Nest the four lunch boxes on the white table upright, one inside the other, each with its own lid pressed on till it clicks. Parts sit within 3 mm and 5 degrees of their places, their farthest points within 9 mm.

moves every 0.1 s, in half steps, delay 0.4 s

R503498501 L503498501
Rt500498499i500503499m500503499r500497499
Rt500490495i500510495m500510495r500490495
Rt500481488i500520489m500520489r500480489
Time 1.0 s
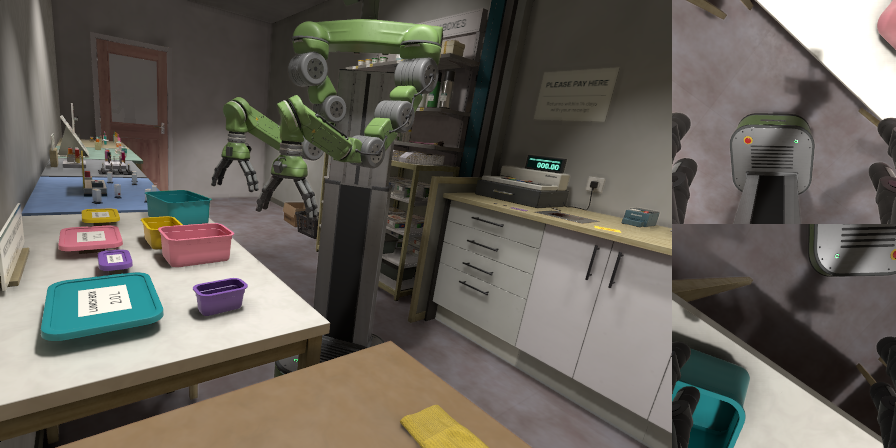C515 R416557572500600500596500472126t518426647i518574647m482574647r482426647e476519613 L472557492500600500404500528126t518574647i518426647m482426647r482574647e526515544

Rt500477483i500524484m500524484r500476484
Rt500482485i500519486m500519486r500481486
Rt500491491i500511491m500511491r500489491
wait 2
R502498499t500501501i500499501m500499501r500501501 L507498501
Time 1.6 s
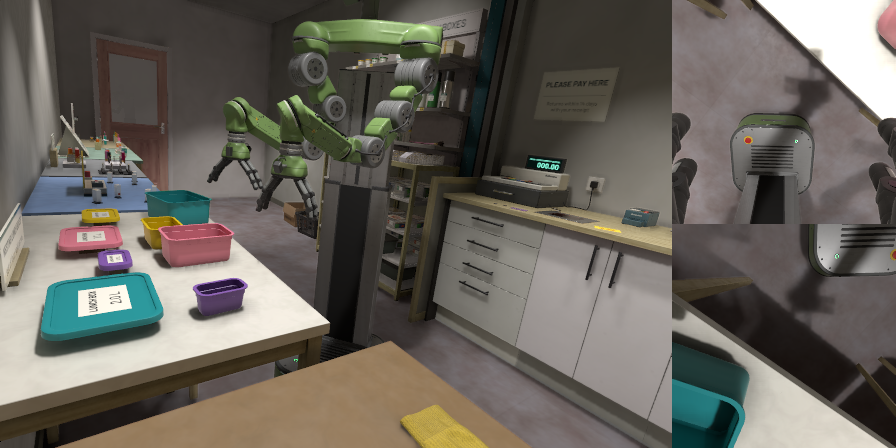C515 R416557571500600500596500472126t518404633i518595635m482595635r482405635e476519613 L472557492500600500404500528126t518574647i518426647m482426647r482574647e526515543

R502498487t500506505i500493504m500493504r500507504 L529498496500498500500
R504498473500498500500t500512510i500487508m500487508r500513508e487494493 L561500490500496500500e513508500
R505498454500492500500t500512510i500487508m500487508r500513508e480486488 L596500485500488500500e552530508
R506498438498486501500t500511509i500488508m500488508r500512508e472484481 L625500483498480501500e566536513
R505498425498480501500t500511508i500489508m500489508r500511508 L639502485500474500500
R503496417498476501500t500511507i500488507m500488507r500512507 L643500487502470499500
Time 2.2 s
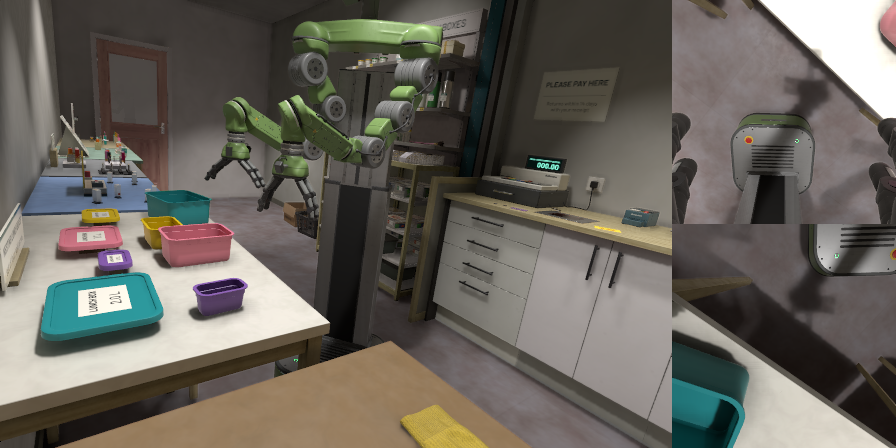C515 R416557570500600500596500472126t518401629i518600631m482600631r482400631e475519613 L474557491500600500404500528126t518574647i518426647m482426647r482574647e527516544

R504498414498474501500t500511505i500488506m500488506r500512506 L644500494502470499500
R503498412498474501500t500509503i500487504m500487504r500513504 L645500500501470497500
R503498412498474501500t500507501i500490502m500490502r500510502 L644500507499470498500
R503498412498474501500i500489501m500489501r500510501 L644500511499470498500
R505498411498474501500t500504500i500495500m500495500r500505500 L643500517501470497500
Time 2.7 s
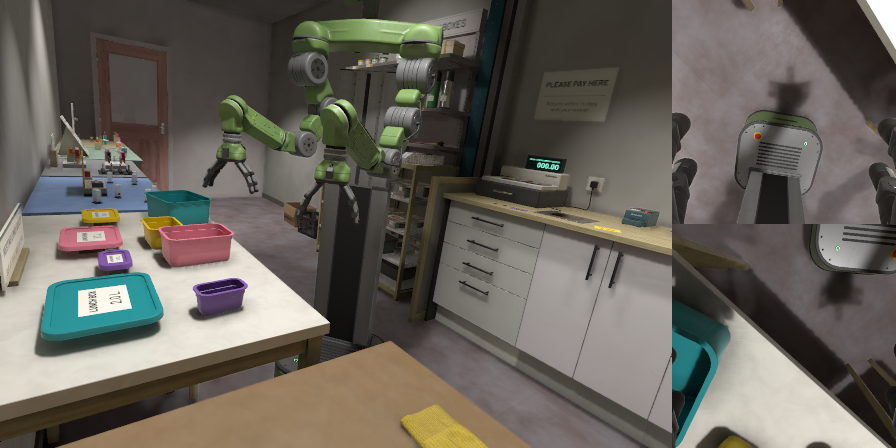C515 R416557554500600500599500485126t518420644i518581643m482581643r482419643e467517607 L505557487499600500400499510126t518574647i518426647m482426647r482574647e543523548

R503498412498474501500t500505500i500495500m500495500r500505500 L642500520501470497500
R503498412497474499500t500503501i500499500m500499500r500501500 L642500524502472499500
R503498412497472499500t500509502i500483502m500483502r500517502 L640500529502472499500
R503498412498474501500t500501500i500499500m500499500r500502500e478476433 L640502537501470497500
R501498413498474501500t500503499 L640502541501470497500
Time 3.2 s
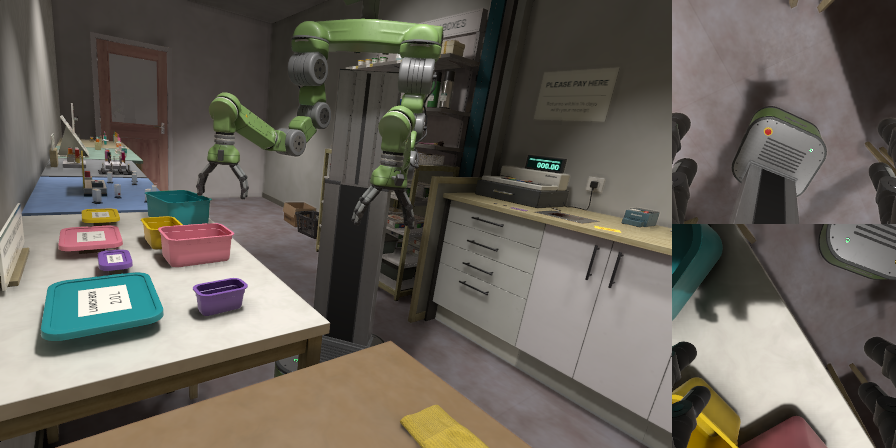C515 R417557530500600501600500508116t518431646i518564647m482564647r482436647e458516592 L541557488499600500401499483126t518574647i518426647m482426647r482574647e559523558

R501496413498474501500 L637500545501470497500
R501498413498474501500i500503499m500503499 L635500548501470497500
R500502411497474499500 L634500551501470497500
R501506413497474499500 L634500556501470497500
R501510418496476500500 L631500559501470497500
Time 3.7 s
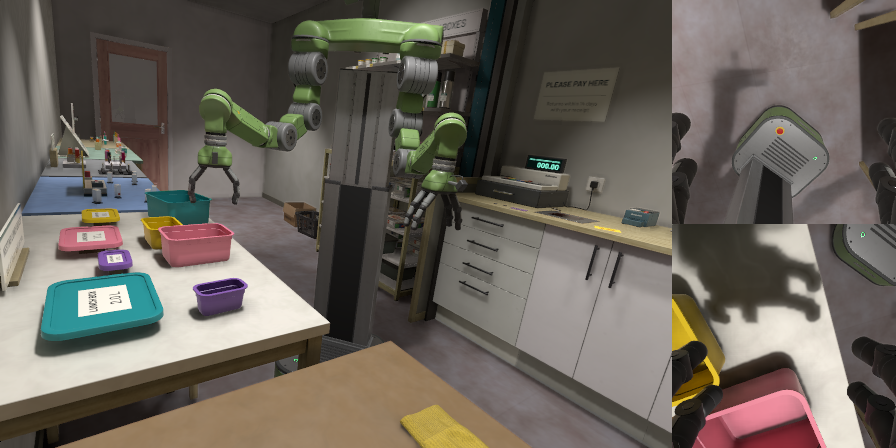C515 R418557507500600501595500532104t518438647i518558647m482558647r482442647e452510574 L577557496499600500409499458126t518574647i518426647m482426647r482574647e567522567

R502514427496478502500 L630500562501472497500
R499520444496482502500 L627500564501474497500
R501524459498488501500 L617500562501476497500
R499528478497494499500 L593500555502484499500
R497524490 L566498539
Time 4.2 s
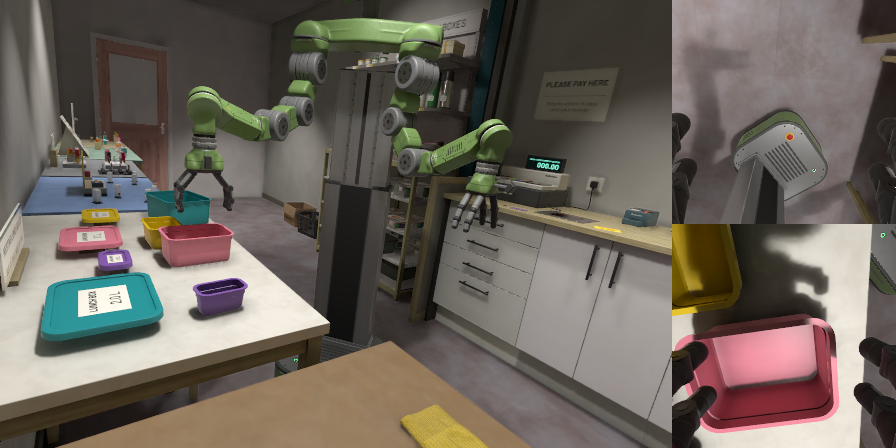C515 R418559484500600501585499552106t518439647i518561647m482561647r482440647e447502555 L612557509499600500424499435126t518574647i518426647m482426647r482574647e572521569

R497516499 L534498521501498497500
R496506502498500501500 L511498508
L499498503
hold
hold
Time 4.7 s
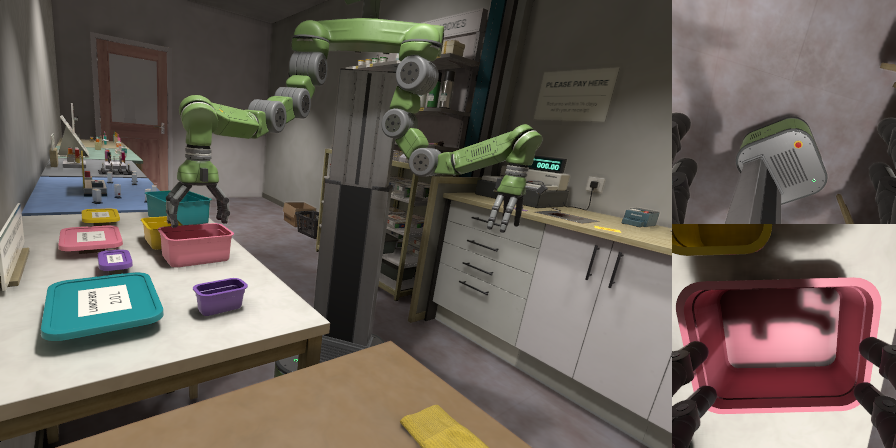C515 R419565474500600500580500560106t518439647i518561647m482561647r482440647e446496546 L638558522498600500435499424126t518574647i518426647m482426647r482574647e581519568

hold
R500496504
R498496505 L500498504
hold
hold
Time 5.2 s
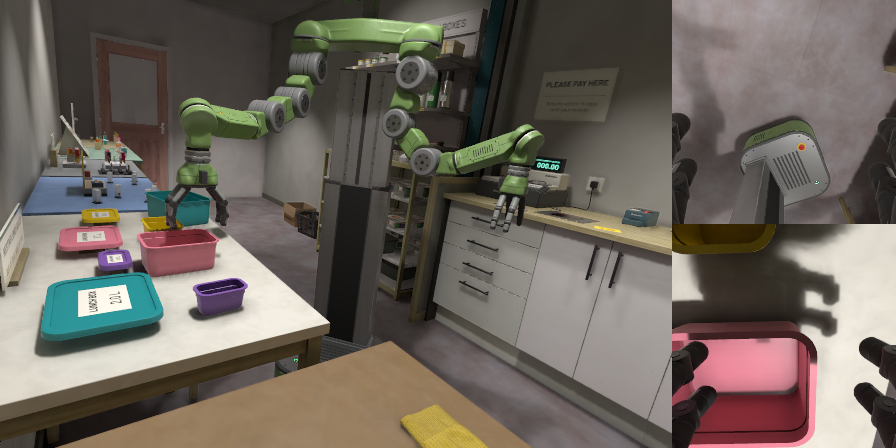C515 R418566474500600500580500561106t518439647i518561647m482561647r482440647e446496546 L639558523500600500436500423126t518574647i518426647m482426647r482574647e582520568

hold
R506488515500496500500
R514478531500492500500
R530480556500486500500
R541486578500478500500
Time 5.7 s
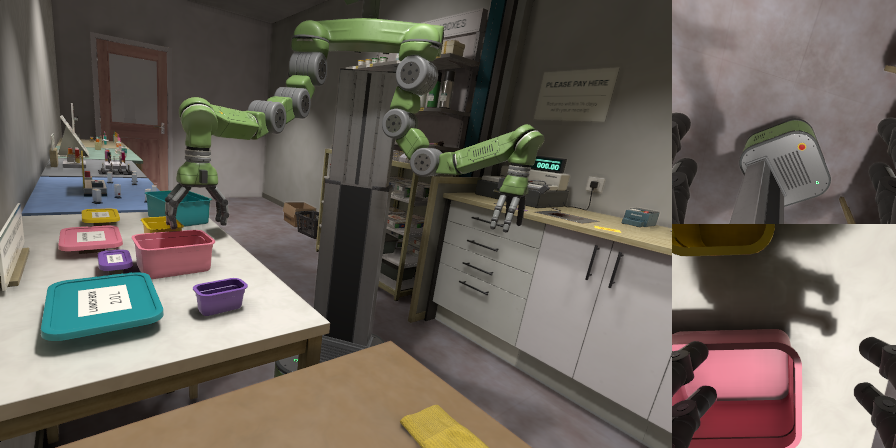C515 R418566474500600500580500560106t518439647i518561647m482561647r482440647e446497546 L640558524500600500436500423126t518574647i518426647m482426647r482574647e582520568

R551492595502472499500
R554496601502470499500
R553500599502472499500
R545502589504476498500
R535502570504482498500
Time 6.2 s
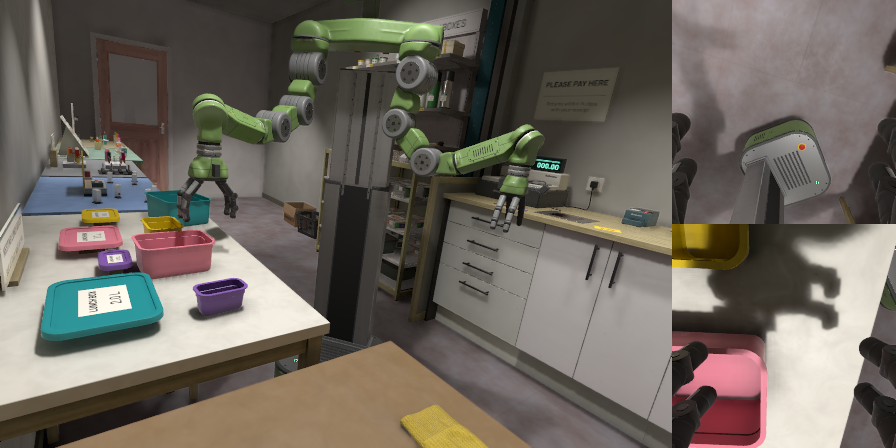C515 R423562484499600499573501568106t518439647i518561647m482561647r482440647e450505557 L639558523500600500436500423126t518574647i518426647m482426647r482574647e582520568

R524502549502488499500
R514500526
hold
R499500503502500499500
hold
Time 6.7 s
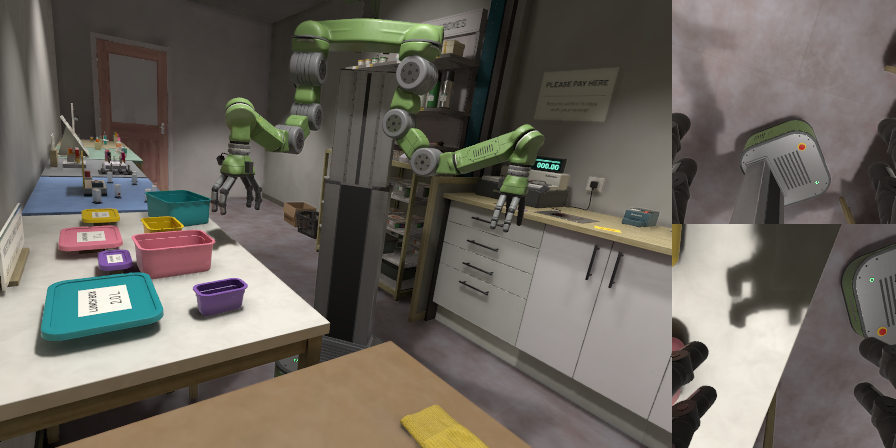C515 R435561505500600499557501582106t518439647i518561647m482561647r482440647e459513579 L640558524500600500436500423126t518574647i518426647m482426647r482574647e582520568

hold
B504502497
B512506493
B522511487
B530516482
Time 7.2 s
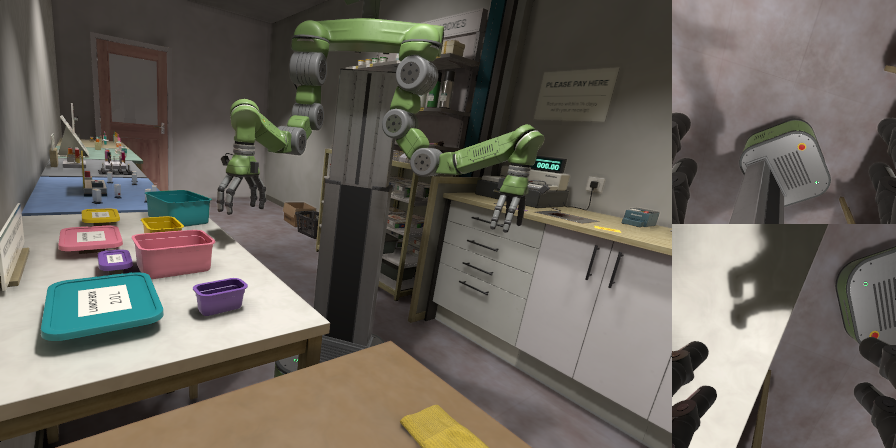C515 R437562510500600500554500584106t518439647i518561647m482561647r482440647e461514582 L640558523500600500436500423126t518574647i518426647m482426647r482574647e582520568

B538520477
B545523473
B551525470
R499500498 B555527467
B558529465
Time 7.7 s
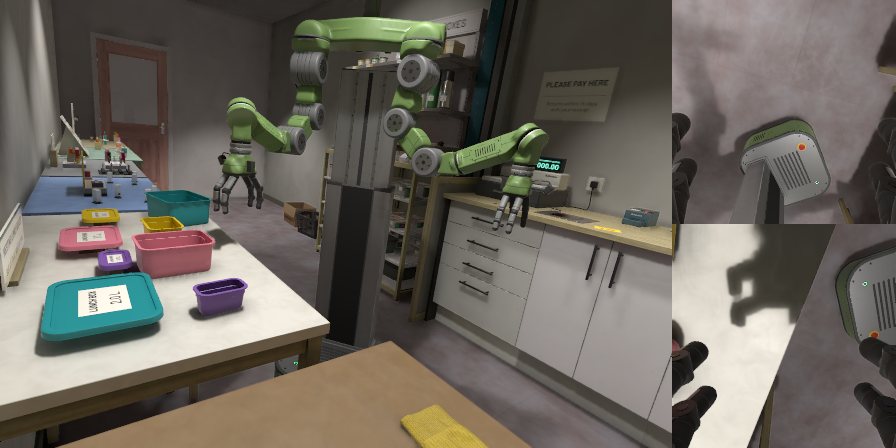C515 R436561507500600499557501582106t518439647i518561647m482561647r482440647e461514575 L638557516500600500434499425126t518574647i518426647m482426647r482574647e582520557

B560530464
B560530464
B559529465
B557527466
B553526468
